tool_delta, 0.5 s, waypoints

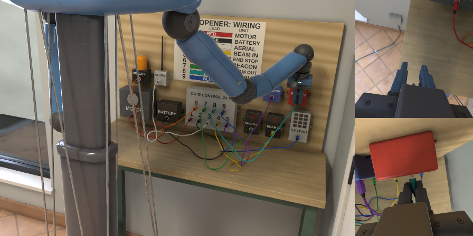R 524 439 1496, 12 94 32, 93 0 -36, 13. L -378 514 1587, 13 92 36, 94 0 -34, 27. Base. Camera 699, 1 34 94, 100 -3 0

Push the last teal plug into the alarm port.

R514499505500500500487 L499499500 B500500500
